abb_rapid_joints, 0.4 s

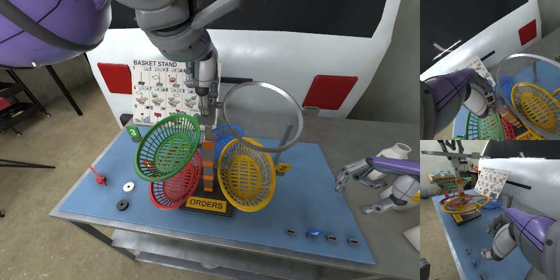R joints 132 118 -106 124 120 -59 -13, 309 -336 951, -16 47 -87, 94 33 1, 36, tips 15 22 124, 24 72 125, 6 72 125, -10 40 66. L joints 132 25 -73 117 75 -93 77, 449 -33 1116, -1 -7 -100, -97 26 0, 21, tips 15 -29 124, 24 -66 126, 7 -66 125, -10 -43 56. Torso joints 393. Base. Head -6 44. Camera 181 -9 1277, 72 -8 -69, -11 -99 0
T_ROB_R: MoveAbsJ [131.9,117.8,-106.3,124.0,119.8,-58.8,-13.5], vmax, fine, tool0;
T_ROB_R: g_MoveTo 35.7;
T_ROB_R: Set_thumb [15.3,21.5,124.4];
T_ROB_R: Set_index [23.8,72.1,125.2];
T_ROB_R: Set_middle [6.5,72.4,125.2];
T_ROB_R: Set_ring [-10.0,40.3,65.7];
T_ROB_L: MoveAbsJ [132.3,25.2,-73.1,117.0,75.2,-92.8,77.0], vmax, fine, tool0;
T_ROB_L: g_MoveTo 21.5;
T_ROB_L: Set_thumb [15.2,-29.4,124.4];
T_ROB_L: Set_index [23.7,-65.9,125.7];
T_ROB_L: Set_middle [6.7,-65.9,125.2];
T_ROB_L: Set_ring [-10.0,-43.0,55.7];
Set_torso [392.6];
Set_base [0.0,0.0,0.0];
Set_head [-6.2,43.6];

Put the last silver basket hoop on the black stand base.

T_ROB_R: Set_thumb [15.3,21.6,124.4];
T_ROB_R: Set_middle [6.5,72.6,125.1];
T_ROB_R: Set_ring [-10.0,40.4,65.4];
T_ROB_L: MoveAbsJ [128.4,26.1,-75.6,120.2,70.5,-91.1,79.1], vmax, fine, tool0;
T_ROB_L: g_MoveTo 6.6;
T_ROB_L: Set_thumb [17.8,-52.4,116.4];
T_ROB_L: Set_index [22.0,-53.9,122.3];
T_ROB_L: Set_middle [5.5,-54.3,120.4];
T_ROB_L: Set_ring [-10.0,-43.1,55.7];
Set_base [-0.1,0.1,0.0];
Set_head [-6.3,43.5];
